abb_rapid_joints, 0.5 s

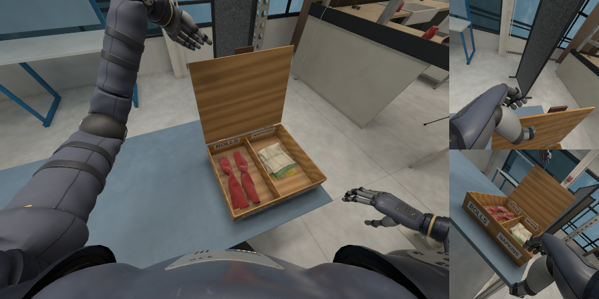R joints 21 115 -89 115 37 37 23, 252 -454 182, 20 16 -97, 78 57 26, 79, tips 15 0 124, 21 94 125, 4 94 125, -12 94 122, -28 95 107. L joints 73 15 -29 81 43 -86 81, 699 65 530, 20 -76 -62, -90 -39 18, 50, tips 15 -14 124, 21 -79 125, 4 -80 125, -13 -80 122, -27 -82 109. Torso joints 835. Base. Head 0 54. Camera 123 0 717, 58 0 -81, 0 -100 0
T_ROB_R: MoveAbsJ [20.7,115.5,-89.2,114.6,37.2,37.2,22.9], vmax, fine, tool0;
T_ROB_R: g_MoveTo 79.0;
T_ROB_R: Set_thumb [14.7,-0.2,124.5];
T_ROB_R: Set_index [21.5,93.6,125.4];
T_ROB_R: Set_middle [3.8,94.0,125.4];
T_ROB_R: Set_ring [-12.4,94.4,121.5];
T_ROB_R: Set_little [-27.8,95.4,106.9];
T_ROB_L: MoveAbsJ [72.6,15.1,-28.7,81.2,43.3,-86.2,80.7], vmax, fine, tool0;
T_ROB_L: g_MoveTo 50.3;
T_ROB_L: Set_thumb [15.0,-14.4,124.3];
T_ROB_L: Set_index [21.2,-79.3,125.3];
T_ROB_L: Set_middle [4.0,-80.1,125.3];
T_ROB_L: Set_ring [-12.5,-80.4,121.9];
T_ROB_L: Set_little [-27.0,-82.3,109.2];
Set_torso [835.4];
Set_base [0.0,0.0,0.0];
Set_head [0.0,54.3];

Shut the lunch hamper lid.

T_ROB_R: MoveAbsJ [20.7,115.5,-89.2,114.7,37.2,37.1,22.9], vmax, fine, tool0;
T_ROB_R: g_MoveTo 79.1;
T_ROB_R: Set_thumb [14.8,-0.1,124.5];
T_ROB_R: Set_index [21.4,93.0,125.3];
T_ROB_R: Set_middle [3.8,93.6,125.4];
T_ROB_R: Set_ring [-12.6,95.1,121.5];
T_ROB_R: Set_little [-27.4,95.1,106.4];
T_ROB_L: MoveAbsJ [75.8,7.2,-31.3,67.7,38.6,-78.2,81.4], vmax, fine, tool0;
T_ROB_L: Set_thumb [15.0,-13.9,124.3];
T_ROB_L: Set_index [21.2,-79.2,125.3];
T_ROB_L: Set_middle [4.0,-80.0,125.3];
T_ROB_L: Set_ring [-12.6,-80.2,121.9];
Set_head [-0.1,54.3];
